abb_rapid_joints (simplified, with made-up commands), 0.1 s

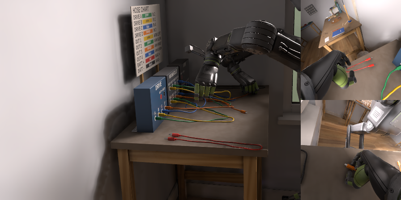R joints 111 64 -126 101 -55 97 67, 314 -350 -4, -11 -17 -98, -84 54 0, 11, tips 18 28 107, 18 64 108, 6 43 71, -10 40 63, -21 39 58. L joints 128 42 -121 111 -94 104 -27, 469 284 138, 24 0 -97, 1 -100 0, 9, tips 18 -30 106, 18 -65 108, 7 -43 74, -10 -40 66, -22 -39 59. Torso joints 256. Base. Camera 201 1583 504, 32 -91 -26, -95 -31 -7
T_ROB_R: MoveAbsJ [110.9,64.2,-126.4,101.3,-55.0,96.7,66.6], v10, fine, tool0;
T_ROB_R: g_MoveTo 10.8;
T_ROB_R: Set_thumb [17.9,27.9,106.9];
T_ROB_R: Set_index [17.5,64.1,107.9];
T_ROB_R: Set_middle [6.4,43.3,70.8];
T_ROB_R: Set_ring [-9.6,40.3,63.4];
T_ROB_R: Set_little [-20.9,39.0,57.6];
T_ROB_L: MoveAbsJ [128.0,41.6,-121.0,110.7,-94.1,103.8,-26.6], v10, fine, tool0;
T_ROB_L: g_MoveTo 9.3;
T_ROB_L: Set_thumb [17.6,-29.7,106.3];
T_ROB_L: Set_index [17.5,-64.5,107.9];
T_ROB_L: Set_middle [6.7,-43.4,73.7];
T_ROB_L: Set_ring [-10.0,-40.5,65.6];
T_ROB_L: Set_little [-21.6,-38.8,59.3];
Set_torso [256.1];
Set_base [0.0,0.0,0.0];

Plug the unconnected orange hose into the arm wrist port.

T_ROB_R: g_MoveTo 8.8;
T_ROB_R: Set_thumb [16.9,29.9,105.9];
T_ROB_R: Set_index [17.9,62.8,107.4];
T_ROB_R: Set_middle [6.4,43.4,73.3];
T_ROB_R: Set_ring [-10.5,40.3,64.6];
T_ROB_R: Set_little [-21.4,39.2,58.8];
T_ROB_L: g_MoveTo 9.6;
T_ROB_L: Set_thumb [17.1,-30.1,106.4];
T_ROB_L: Set_index [17.5,-64.1,107.2];
T_ROB_L: Set_middle [6.6,-43.4,73.8];
T_ROB_L: Set_ring [-10.0,-40.5,65.8];
T_ROB_L: Set_little [-21.4,-38.8,59.3];
